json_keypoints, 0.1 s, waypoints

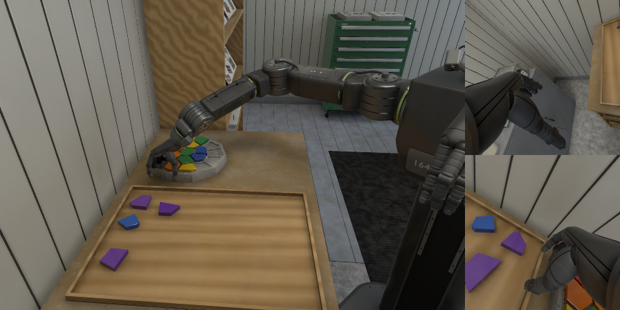R 510 -591 70, 17 10 -98, 67 -74 3, 38, tips 13 5 105, 13 73 105, 6 37 63, -8 34 56, -18 33 50. L 409 43 340, 0 0 -100, -100 0 0, 81, tips 13 10 103, 18 -89 104, 3 -90 105, -11 -90 102, -24 -88 86. Base. Camera 838 131 586, -54 -67 -51, -77 64 -1
{"right": {"points": [489.6, -603.8, 187.6, 490.4, -569.8, 69.0, 528.9, -612.8, 71.0], "thumb": [12.8, 4.7, 104.6], "index": [13.0, 73.1, 105.4], "middle": [5.6, 37.1, 62.5], "ring": [-8.0, 33.8, 55.5], "little": [-17.7, 32.9, 49.9]}, "left": {"points": [409.2, 42.6, 460.2, 358.8, 42.8, 340.3, 459.4, 42.9, 340.2], "thumb": [12.6, 10.4, 103.3], "index": [17.7, -89.0, 104.3], "middle": [3.3, -89.5, 105.2], "ring": [-10.5, -90.1, 102.1], "little": [-23.7, -87.9, 85.7]}, "base": [0.0, 0.0, 0.000]}

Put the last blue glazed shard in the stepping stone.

{"right": {"points": [524.2, -581.4, 187.4, 540.3, -547.8, 69.9, 564.5, -599.1, 72.2], "thumb": [12.7, 4.6, 104.6], "index": [13.2, 72.5, 105.4], "middle": [5.6, 37.1, 62.0], "ring": [-8.0, 33.8, 55.6], "little": [-17.5, 33.0, 49.7]}, "left": {"points": [409.3, 42.8, 461.1, 358.9, 42.8, 341.2, 459.5, 43.0, 341.1]}, "base": [0.0, -0.2, 0.000]}
